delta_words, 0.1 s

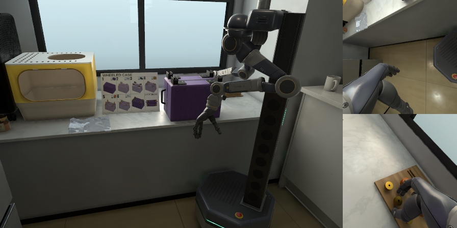R 295 691 1938, 0 100 0, -68 0 73, 42, tips 15 18 125, 24 75 125, 6 75 125, -10 40 66, -22 39 60. L 208 579 1047, 24 86 -45, 79 -44 -43, 96, tips 15 12 123, 21 -106 124, 4 -106 125, -13 -107 122, -28 -104 102. Base. Camera 1392, 1 41 91, 100 -3 0

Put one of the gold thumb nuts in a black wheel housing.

R down 2 tipaway 0 open 1t500500500i500500500m500500500r500500501l500500500 L right 0 B500500500
